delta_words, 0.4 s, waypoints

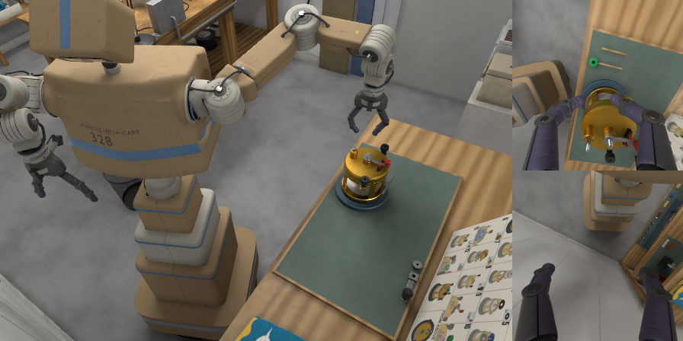R -546 713 603, 0 100 0, 99 0 -16, 126, tips 0 -74 146, 0 74 147. L 277 810 886, 0 100 -1, 95 0 -31, 39, tips 0 28 146, 0 -28 146. Base. Camera 999, -6 74 67, 100 8 0

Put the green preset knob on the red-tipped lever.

R right 0 tipaway 0 L right 4 down 66 away 36 tipaway 1 ccw 43 open 1t500500500i500500500 B500500500
